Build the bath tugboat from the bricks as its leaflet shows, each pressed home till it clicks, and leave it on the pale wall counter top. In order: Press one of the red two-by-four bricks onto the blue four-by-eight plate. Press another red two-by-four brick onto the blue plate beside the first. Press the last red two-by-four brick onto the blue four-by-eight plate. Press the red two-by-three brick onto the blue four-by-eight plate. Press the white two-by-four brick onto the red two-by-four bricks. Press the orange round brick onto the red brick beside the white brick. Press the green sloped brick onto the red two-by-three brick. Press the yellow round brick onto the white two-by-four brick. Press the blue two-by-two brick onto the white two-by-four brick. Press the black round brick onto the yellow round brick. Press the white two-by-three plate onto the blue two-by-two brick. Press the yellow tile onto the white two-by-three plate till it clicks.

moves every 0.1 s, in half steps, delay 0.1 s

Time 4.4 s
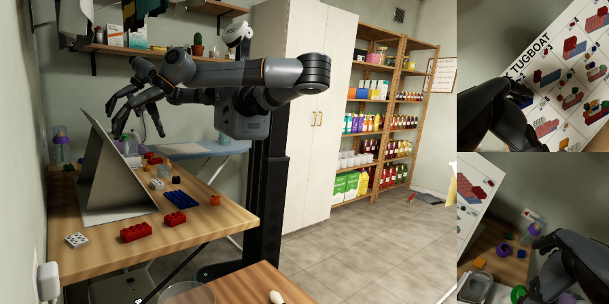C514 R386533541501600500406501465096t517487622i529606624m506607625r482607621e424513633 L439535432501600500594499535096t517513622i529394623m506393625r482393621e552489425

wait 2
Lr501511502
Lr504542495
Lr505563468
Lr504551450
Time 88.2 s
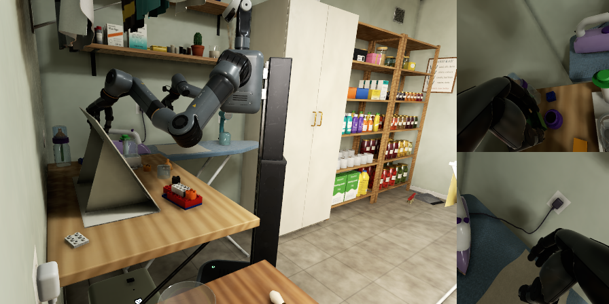C514 R411543637500600499433500574043t517517623i526576625m506576625r487540566e501517669 L379545511498600499587501450025t516476623i525434625m506434624r487458557e470533454

L597502465497590496500
L599508452497588494500
L601514440497584494500e559480453
L598518432499576494500
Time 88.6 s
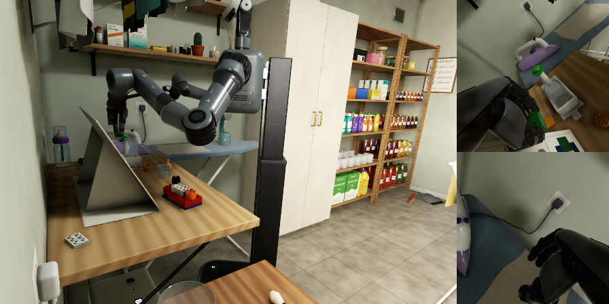C514 R411543637500600499433500574043t517517623i526576625m506576625r487540566e501517669 L401547501499600496538497407025t516476623i525434625m506434624r487458557e483528442

L597522426501570496500
L596524422501564496500
L594526421501558496500
L591528419501556496500
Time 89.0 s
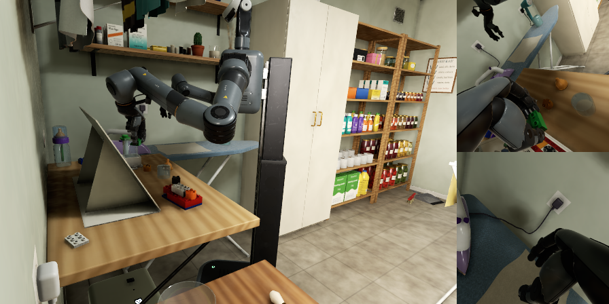C514 R411543637500600499433500574043t517517623i526576625m506576625r487540566e501517669 L423552485499600498490498401025t516476623i525434625m506434624r487458557e498524435

L591530417501554496500e566454468
L589532415499550496500e564426458
L589536415500550498500e560410459
L586542420502548498500e554424472
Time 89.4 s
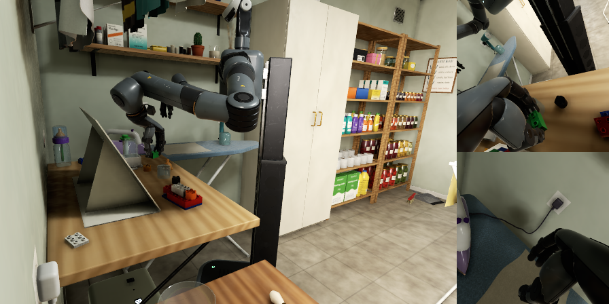C514 R411543637500600499433500574043t517517623i526576625m506576625r487540566e501517669 L442559467499600499452499412025t516476623i525434625m506434624r487458557e513510428

L577550428502542498500e540436483
L565558440500536498500e529456491
L540552461500524498500
L519538480500512498500
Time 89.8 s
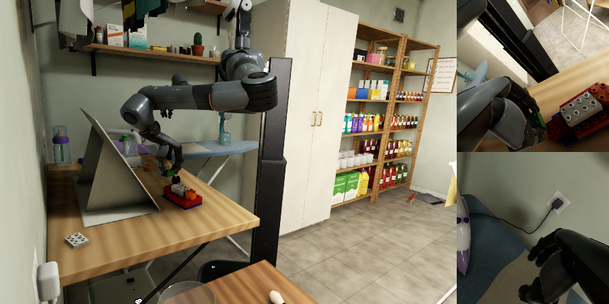C514 R411543637500600499433500574043t517517623i526576625m506576625r487540566e501517669 L456570454500600501431500428025t516476623i525434625m506434624r487458557e520501426

L507520493
hold
hold
hold
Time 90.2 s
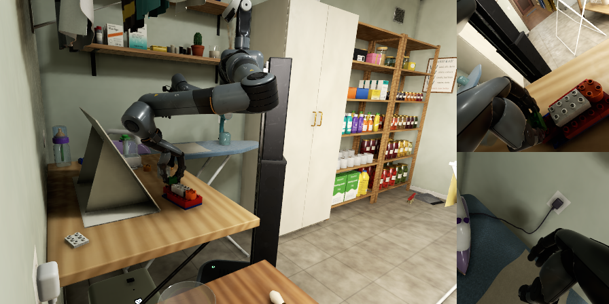C514 R411543637500600499433500574043t517517623i526576625m506576625r487540566e501517669 L457573454500600500429500429025t516476623i525434625m506434624r487458557e520502426

L498506498498502500500
L497512494
L497510494
L500508498
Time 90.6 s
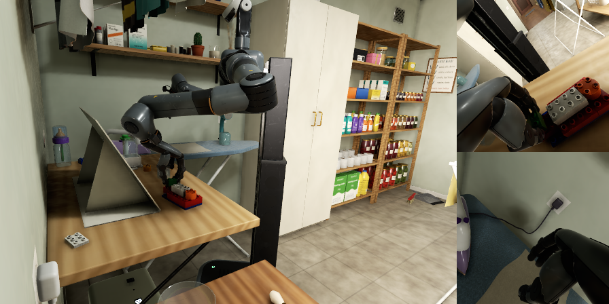C514 R411543637500600500433500574043t517517623i526576625m506576625r487540566e501517669 L456574453500600499429500430025t516476623i525434625m506434624r487458557e519502426

L500506500
L500506502
hold
L500500500
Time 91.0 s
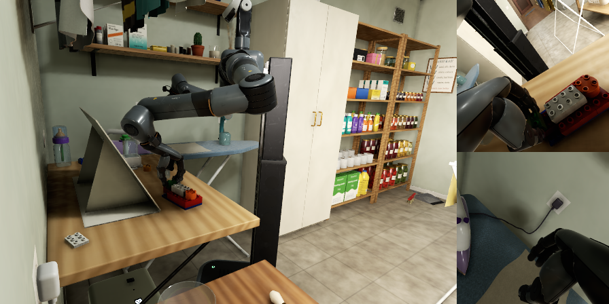C514 R411543637500600499433500574043t517517623i526576625m506576625r487540566e501517669 L457576453500600499429500430025t516476623i525434625m506434624r487458557e519503426

hold
hold
L500506500
L500512500
L500514500
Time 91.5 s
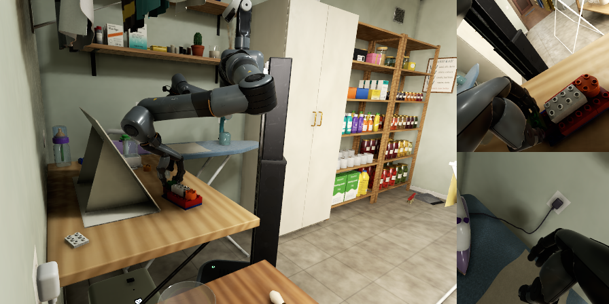C514 R411543638500600499433500574043t517517623i526576625m506576625r487540566e501517669 L456576453500600499429500430025t516476623i525434625m506434624r487458557e519503426

L500518500
hold
hold
L502506500
L502498500
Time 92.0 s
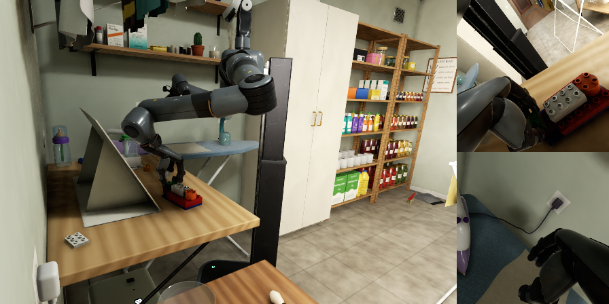C514 R411543638500600499433500574043t517517623i526576625m506576625r487540566e501517669 L457577453500600499429499430025t516476623i525434625m506434624r487458557e519503426

L500494500
L500490500
L500490500
hold
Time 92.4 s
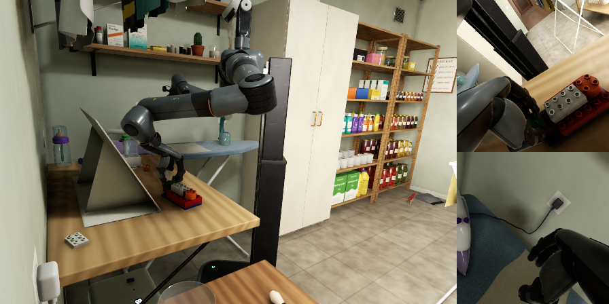C514 R411543637500600499433500574043t517517623i526576625m506576625r487540566e501517669 L456575453500600499429500430025t516476623i525434625m506434624r487458557e519503426

hold
hold
L500506500t502482496i499509498m500509497
L502510500t500499500i500501500m500501500
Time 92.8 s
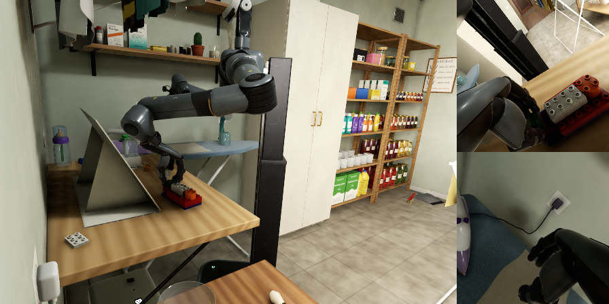C514 R411543637500600500433500574043t517517623i526576625m506576625r487540566e501517669 L456576453500600500429500430026t516476623i525434625m506434625r487458557e519503426

Lt500501500i500499500m500499500
L500502500t500501500i500498500m500498500
Lt500501500i500498500m500498500
L500498500t500502500i500497500m500498500
L500482500t500507500i501492500m500492500r500501504
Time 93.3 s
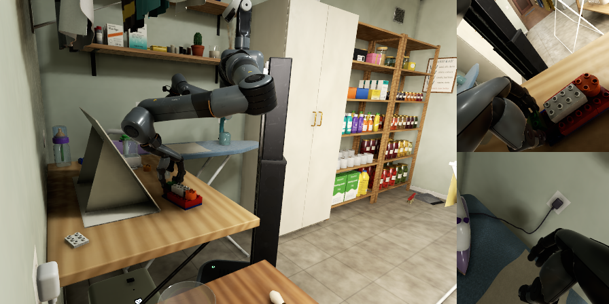C514 R411543637500600500433500574043t517517623i526576625m506576625r487540566e501517669 L457576453500600500429500430032t516479624i526431625m506431625r487458557e519503426

L498466502t501508500i501490500m500490500r500502506
L494458513502498500500t501505500r500502506
L484460527502492500500r500501505
L463468557500482500500r500500504
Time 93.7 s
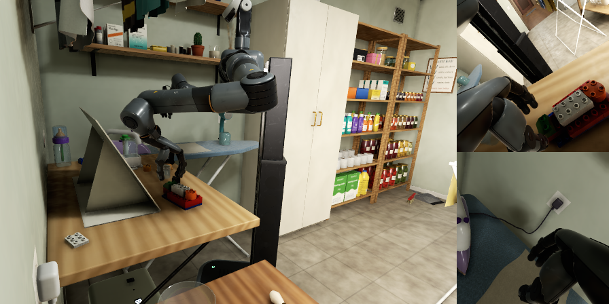C514 R411543637500600500433500574043t517517623i526576625m506576625r487540566e501517669 L455568456500600500431500428048t517486624i526421625m506421625r487460564e519502425

L446480587500474500500
L437488602500470500500
L434492609502468500500
L434496611502466500500
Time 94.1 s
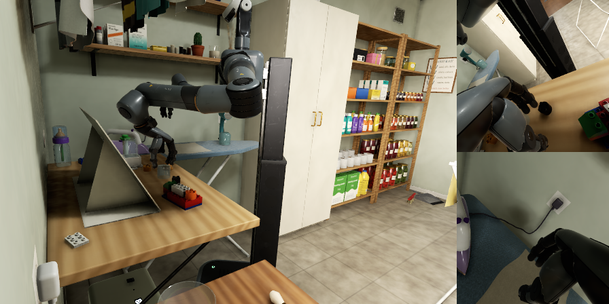C514 R411543637500600500433500574043t517517623i526576625m506576625r487540566e501517669 L442565477501600499448500415049t517486624i526421625m506421625r487460566e506508426

L434500609502466502500
L434508609502466502500
L436516609500468502500
L437526604500470502500
